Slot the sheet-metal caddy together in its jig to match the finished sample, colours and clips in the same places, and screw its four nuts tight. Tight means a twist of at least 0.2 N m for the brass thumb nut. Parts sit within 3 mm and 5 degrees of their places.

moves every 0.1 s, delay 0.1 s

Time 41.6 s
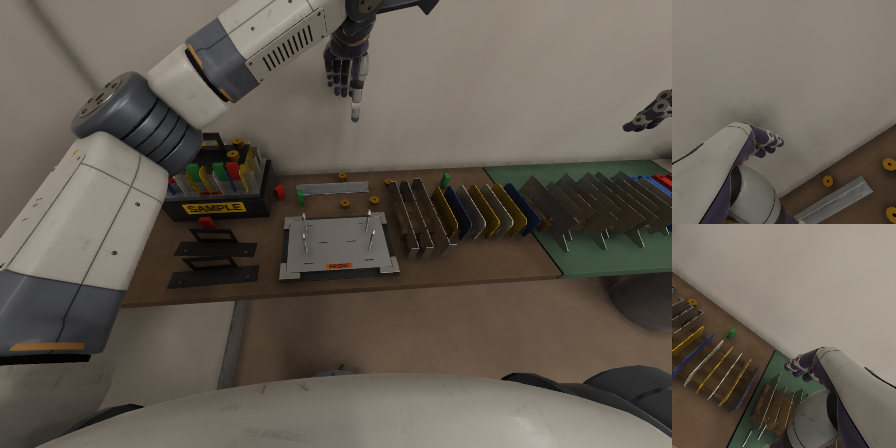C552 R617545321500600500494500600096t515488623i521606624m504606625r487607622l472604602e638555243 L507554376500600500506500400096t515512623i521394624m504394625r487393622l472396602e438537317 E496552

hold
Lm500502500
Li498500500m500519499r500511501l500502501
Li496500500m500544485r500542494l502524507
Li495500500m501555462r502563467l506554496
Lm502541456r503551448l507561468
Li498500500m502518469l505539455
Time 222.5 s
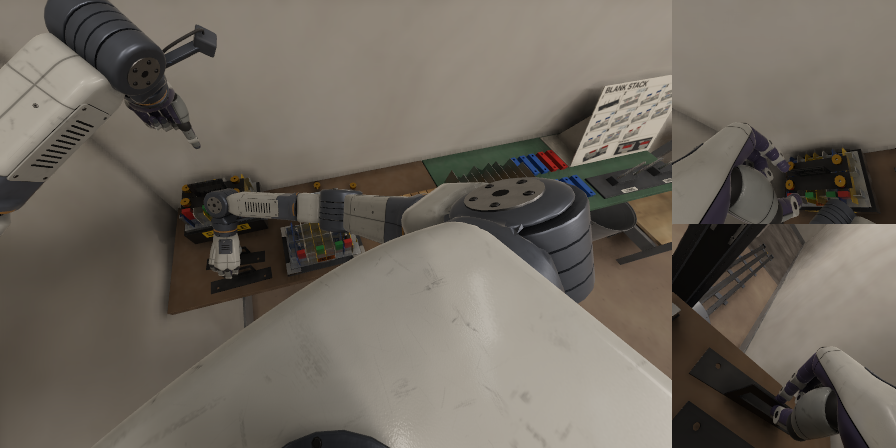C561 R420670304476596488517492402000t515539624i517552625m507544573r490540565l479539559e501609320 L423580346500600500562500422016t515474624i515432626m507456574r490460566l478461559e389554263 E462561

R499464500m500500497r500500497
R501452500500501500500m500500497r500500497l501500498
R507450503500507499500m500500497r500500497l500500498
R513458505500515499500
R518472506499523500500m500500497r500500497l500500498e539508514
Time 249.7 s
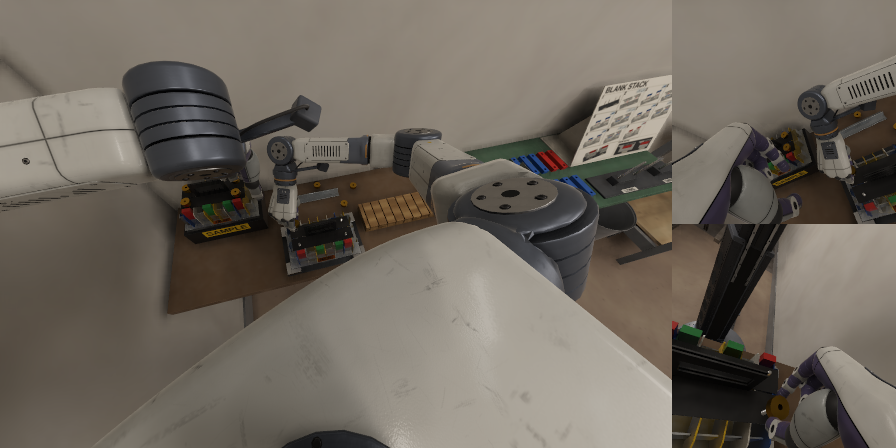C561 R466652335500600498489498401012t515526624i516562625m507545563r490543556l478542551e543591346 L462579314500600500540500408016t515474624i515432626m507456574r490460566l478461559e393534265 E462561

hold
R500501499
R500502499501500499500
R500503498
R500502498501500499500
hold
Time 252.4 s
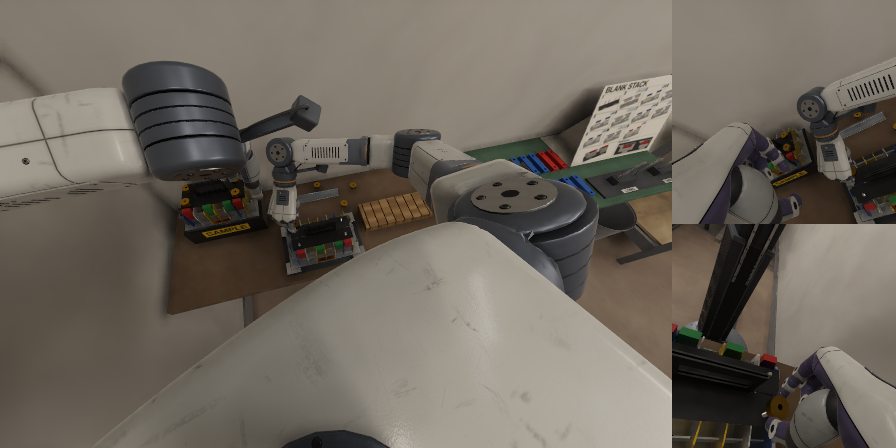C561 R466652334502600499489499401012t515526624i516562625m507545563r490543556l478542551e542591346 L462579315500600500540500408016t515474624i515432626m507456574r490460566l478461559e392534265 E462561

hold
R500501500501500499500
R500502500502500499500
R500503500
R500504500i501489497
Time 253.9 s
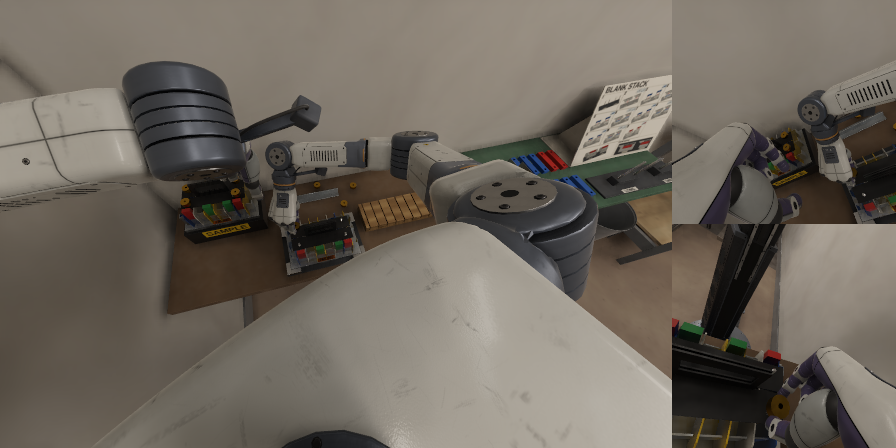C561 R466655334503600500489501401011t516527624i515563626m507545563r490543556l478542551e541592346 L462579314500600500540500408016t515474624i515432626m507456574r490460566l478461559e393534265 E462561

R500495501
R500490501
hold
R500497499500500499500
hold
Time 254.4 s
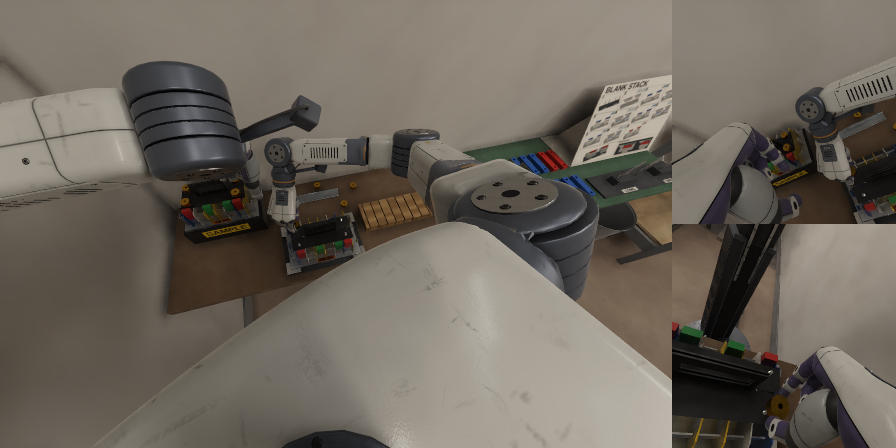C561 R466653334503600501489501401011t516527624i515563626m507545563r490543556l478542551e542591346 L462579314500600500540500408016t515474624i515432626m507456574r490460566l478461559e393534265 E462561

hold
hold
R500501500499500500500
R500502500
R500503500499500501500
R499504500
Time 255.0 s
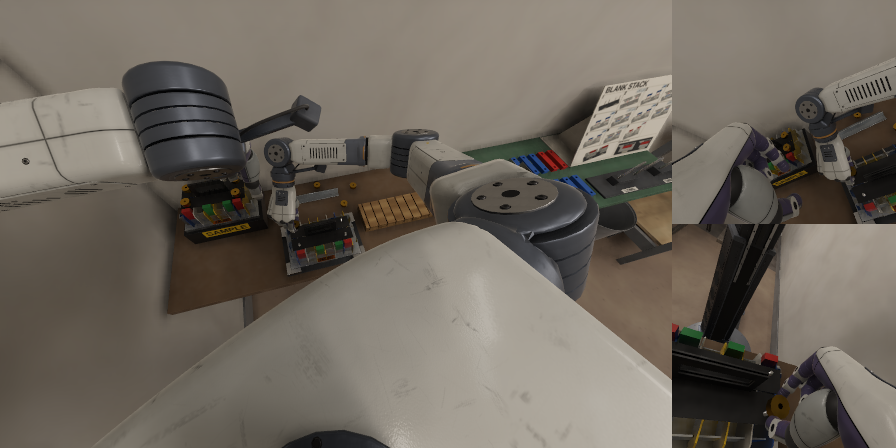C561 R466653334504600500489500401011t516527624i515563626m507545563r490543556l478542551e541592346 L462579314500600500540500408016t515474624i515432626m507456574r490460566l478461559e393534265 E462561

R500505500
R500505500
R500505500t499512497i502487496
R500505500
R500505500
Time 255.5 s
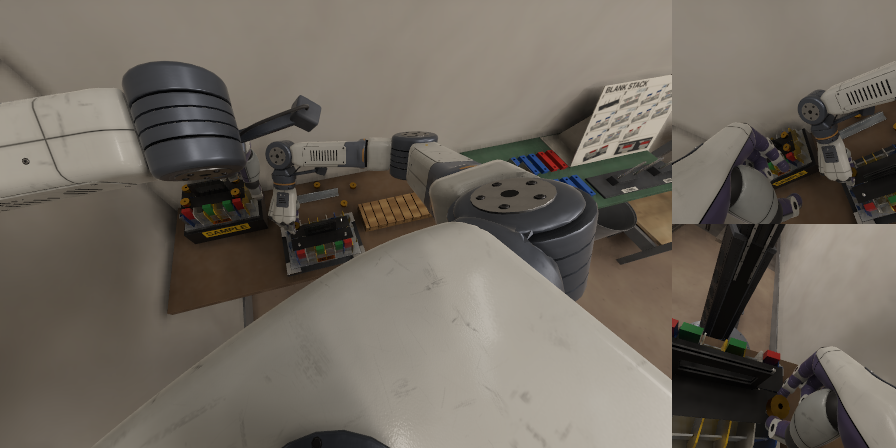C561 R466655334503600499489500401011t516527624i515563626m507545563r490543556l478542551e541593346 L462579314500600500540500408016t515474624i515432626m507456574r490460566l478461559e393534265 E462561

R500505500
R500505500
R500504500
R500503500
hold
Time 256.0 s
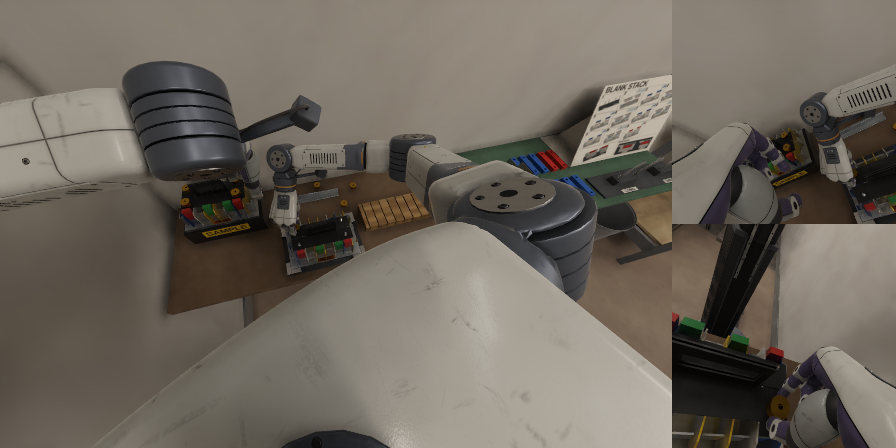C561 R466658334503600499489500401011t515527624i515562626m507545563r490543556l478542551e541594345 L462579314500600500540500408016t515474624i515432626m507456574r490460566l478461559e393534265 E462561

R500500500
hold
R500500500
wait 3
Rt501510498i502491498
Rt500503499i500497499
Rt500499500i500501500
Rt500497500i500503500
Rt500496500i500505500
hold
Rt500499500i500504500m500499503r500499502l500499501
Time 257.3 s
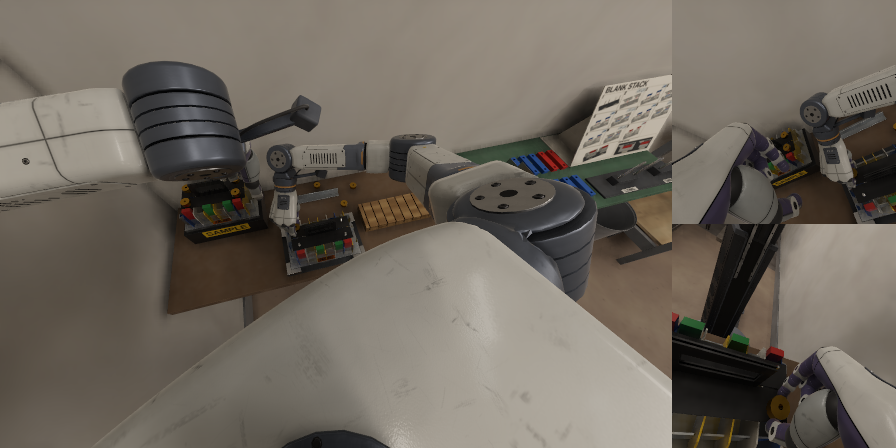C561 R466658334503600499489500401016t515524624i515566626m507545563r490543556l478542551e541594345 L462579314500600500540500408016t515474624i515432626m507456574r490460566l478461559e392534265 E462561

Rt500501500m500499506r501497503l500500503
R500498500r500499505l500499504
R501491500m500500506r500499504l501497504
R503482503500501500500t500497500i499504500m500500506l501498505
R513476512499509500500r500500502
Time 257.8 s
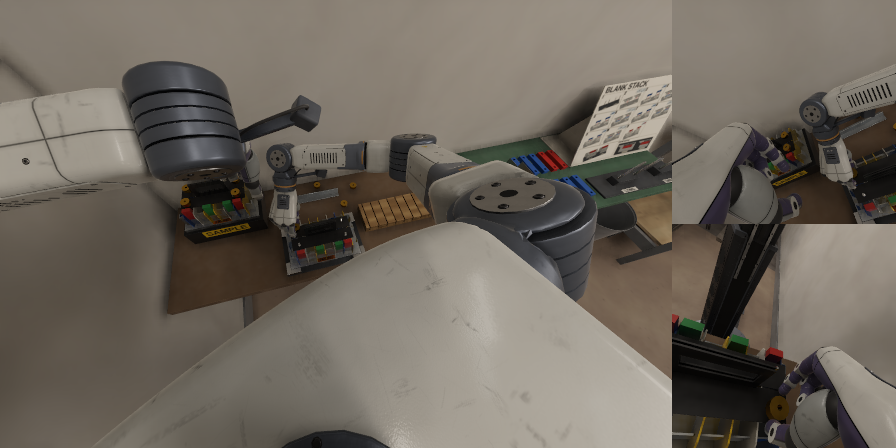C561 R466656334503600499489500401018t515523624i515570626m507543569r490541561l478540555e541593345 L462579314500600500540500408016t515474624i515432626m507456574r490460566l478461559e393534265 E462561

R524474523499518500500i500503500r500500502
R536482534500526501500r500500502l500500502
R542491539500529501500m499500501r500500502
R544498541499530501500r500500502
R543500542499530501500r500500502e549481490
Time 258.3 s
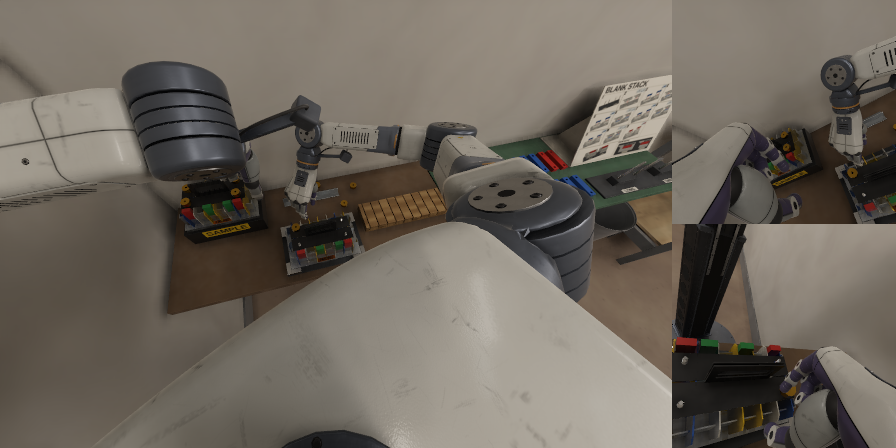C561 R480647347502600498457499410023t514520624i515573626m506543574r490541564l478539559e561587346 L462579314500600500540500408016t515474624i515432626m507456574r490460566l478461559e392534265 E462561

R543502542500531501500e546479489
R542505540501530501500
R539518536501529501500
R532531530501526501500
R518545517500517501500
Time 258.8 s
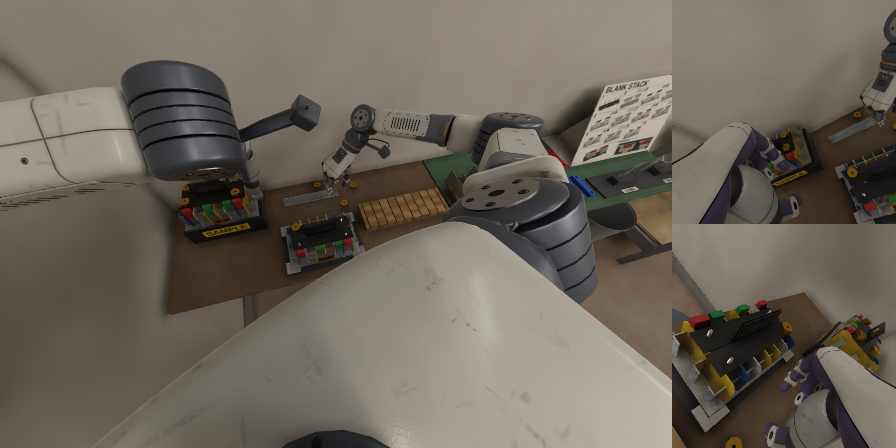C561 R502649368499600498416498446023t514520624i515574626m506543574r490541566l478539560e583578340 L462579314500600500540500408016t515474624i515432626m507456574r490460566l478461559e392534265 E462561

R506552507
R499548500501501500500
R499535499
R500518499
hold
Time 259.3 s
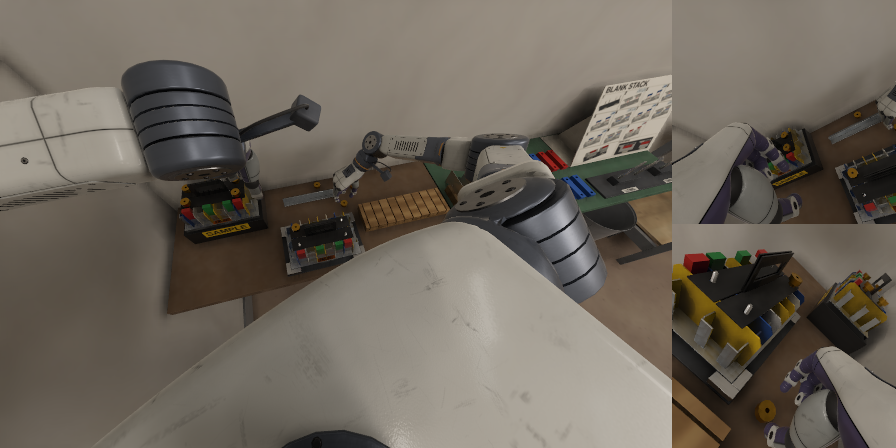C561 R506672372497600498408497460023t515520624i515574626m506543574r490541566l478539560e580587336 L462579314500600500540500408016t515474624i515432626m507456574r490460566l478461559e393534265 E462561

hold
hold
R499506500
R498512500e493504501
R499514499
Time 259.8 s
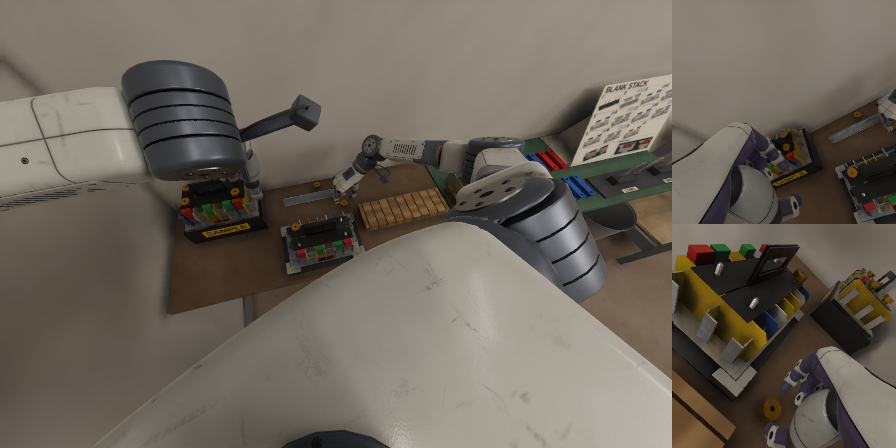C561 R506674373498600499409497460023t515520624i515574626m506543574r490541566l478539560e579589336 L462579315500600500540500408016t515474624i515432626m507456574r490460566l478461559e393534265 E462561

R500512500
R500508499
Rt501505500i500494499
R500500500500500499500
hold
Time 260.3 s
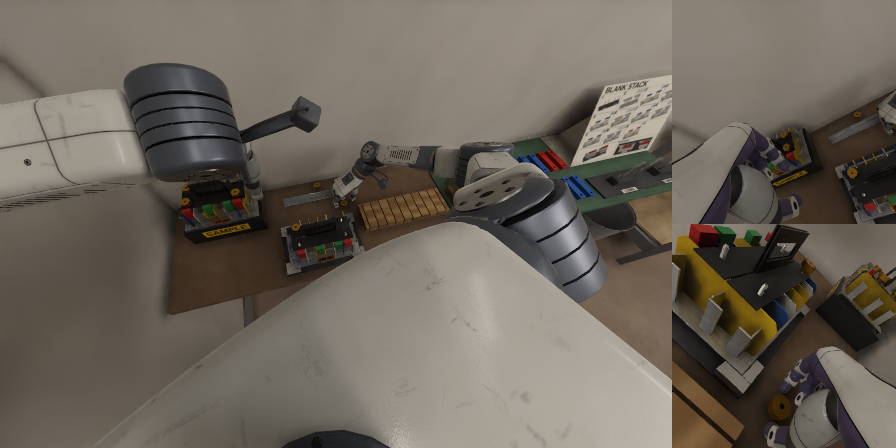C561 R506679372497600499409497459022t515521624i515572626m506543574r490541566l478539560e577591336 L462580314500600500540500408016t515474624i515432626m507456574r490460566l478461559e392534265 E462561

R500500500t500504500i500496500
hold
Rt500503500
Rt500504500i500496500
Rt500504500
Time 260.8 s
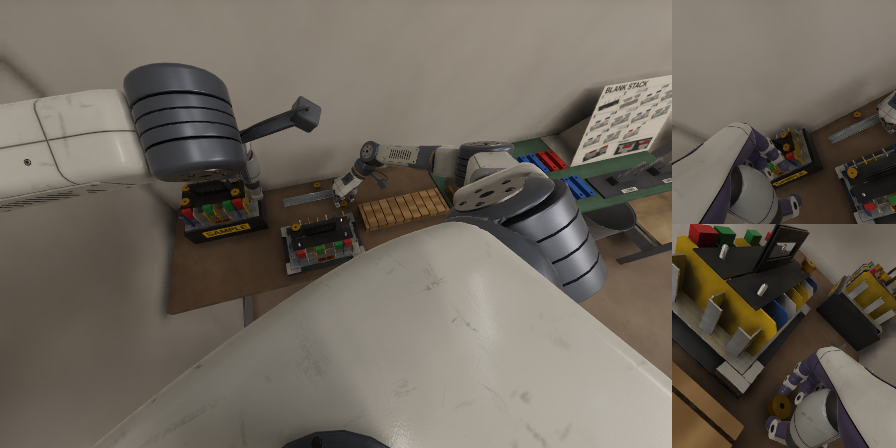C561 R506679372498600499409498459012t515527624i516566625m506543574r490541566l478539560e577591336 L462580314500600500540500408016t515474624i515432626m507456574r490460566l478461559e392534265 E462561

Rt499500500i500501500
Rt500505499i500496499m500500499l501500499
Rt501509497i501491497m501500497r500500497l501500497
Rt501513496i501488496
Rm500500497r500500497l501500497
Ri501489497m500500497r500500497l501500497
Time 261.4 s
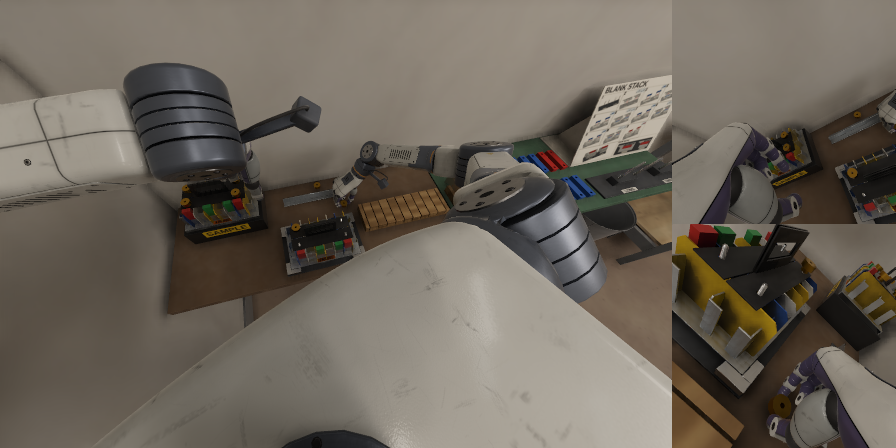C561 R506679372498600499409498459009t515529624i516564625m507543572r490541563l479539557e577591336 L462580314500600500540500408016t515474624i515432626m507456574r490460566l478461559e392534265 E462561

R500498500m500500497
R500490500m500500497r500500497l500500498
R500480500i502488497m500500497r500500497l500500498
R500465499500501500500
R499454494500502500500m500500497r500501497l500501498
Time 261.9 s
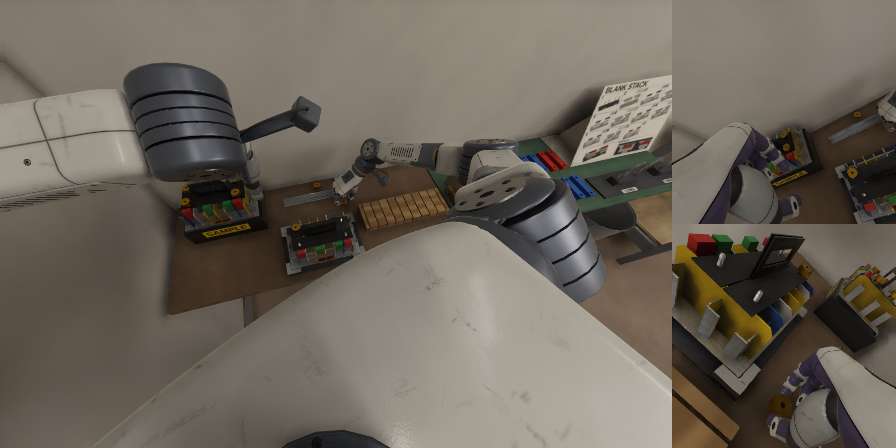C561 R506676372498600499409498460009t515530624i515565625m507544567r490540559l479539554e578589337 L462580314500600500540500408016t515474624i515432626m507456574r490460566l478461559e393534265 E462561

R497455478500508500500
R495464459500515500500
R495473448500519500500m500501498r499501499l500501499
R495478447499518501500
R495487455499515501500
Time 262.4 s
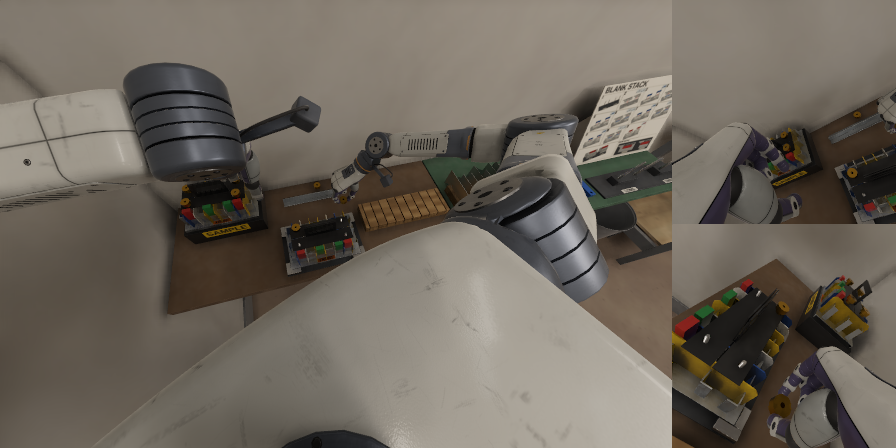C561 R504656358499600500403499477009t515530624i515565625m507544564r490541557l479540552e593573334 L462580314500600500540500408016t515474624i515432626m507456574r490460566l478461559e392534265 E462561

R495495469499511501500
R497499484499506501500
R499500495t501511497r500501499l500501500
R500500499
hold
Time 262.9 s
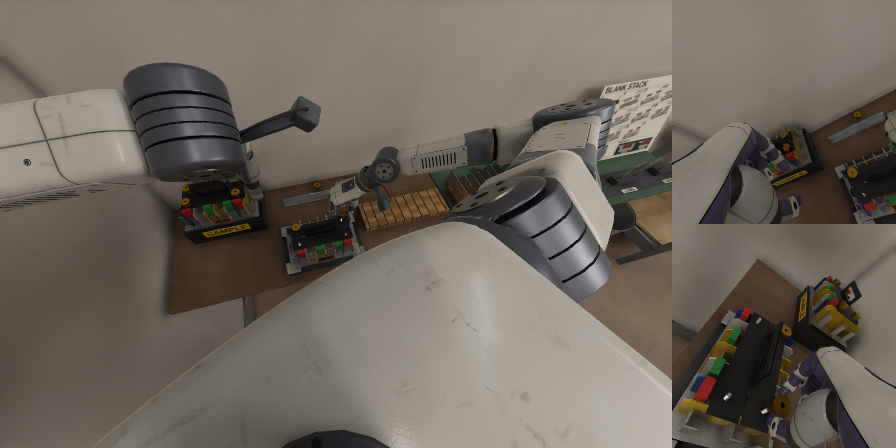C561 R503652344498600500400498494010t515530624i515565625m507545563r490542556l478541551e598567331 L462580314500600500540500408016t515474624i515432626m507456574r490460566l478461559e393534265 E462561

hold
R500502499499500501500
R500504499499500502500
hold
hold
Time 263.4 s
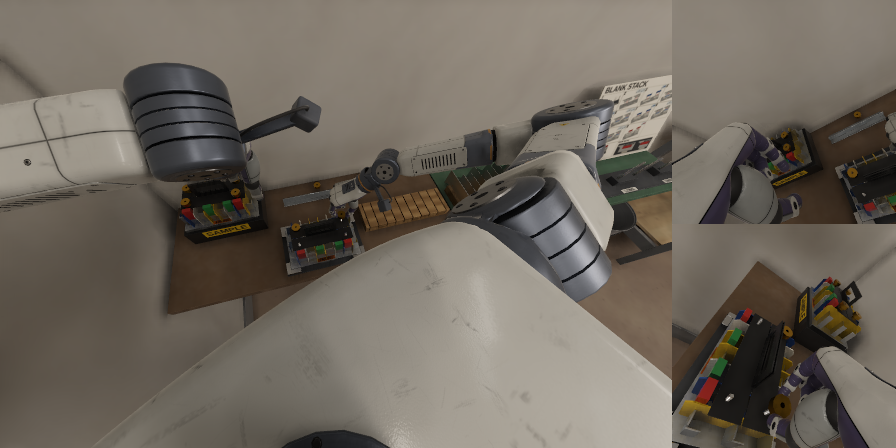C561 R503653344496600499400496494010t515530624i515565625m507545563r490543556l478542551e598567331 L462580314500600500540500408016t515474624i515432626m507456574r490460566l478461559e393534265 E462561

R500502500
R500504499
R500505499
R500504500
R500504501
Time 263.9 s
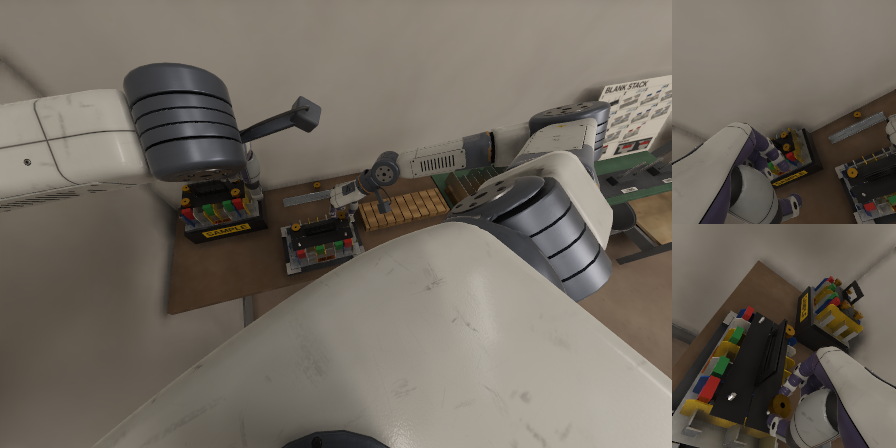C561 R503655343496600499400496493010t515530624i515565625m507545563r490543556l478542551e598568331 L462580314500600500540500408016t515474624i515432626m507456574r490460566l478461559e393534265 E462561

R500505500
R500505500
R500505500
R500505500
R500505500
